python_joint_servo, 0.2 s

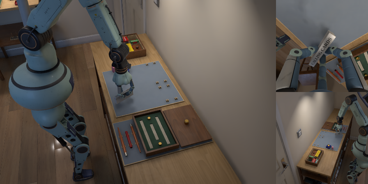R joints 33 34 120 7 21 27, 351 -233 84, 2 -1 -100, 40 -92 1, 17, tips 0 -19 146, 11 9 144, -12 9 144. Torso joints 319. Base. Camera 182 -1165 952, 19 72 -67, 96 -28 -3
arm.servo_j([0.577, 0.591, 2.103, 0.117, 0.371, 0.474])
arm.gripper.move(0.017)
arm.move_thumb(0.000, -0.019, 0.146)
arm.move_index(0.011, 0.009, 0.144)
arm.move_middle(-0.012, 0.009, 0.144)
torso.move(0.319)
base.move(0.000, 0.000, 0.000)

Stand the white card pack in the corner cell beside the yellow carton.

arm.servo_j([0.533, 0.529, 2.128, 0.099, 0.406, 0.490])
arm.gripper.move(0.002)
arm.move_thumb(0.000, -0.009, 0.141)
arm.move_index(0.005, 0.003, 0.140)
arm.move_middle(-0.007, 0.004, 0.141)
